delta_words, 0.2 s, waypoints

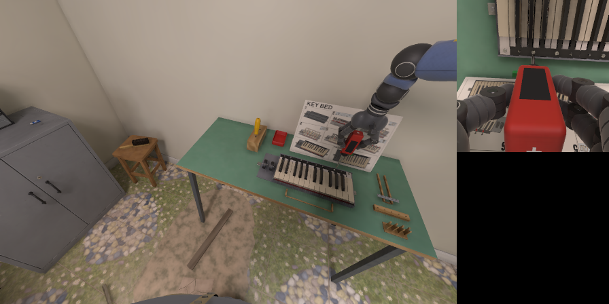R 543 498 574, 6 99 14, -91 -1 42, 36, tips 0 -29 176, 15 29 178, -15 29 178. Base. Camera 702, -1 69 73, 100 1 0

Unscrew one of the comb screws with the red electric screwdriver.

R down 5 near 1 ccw 1 close 15t500528489i500477492m500477492
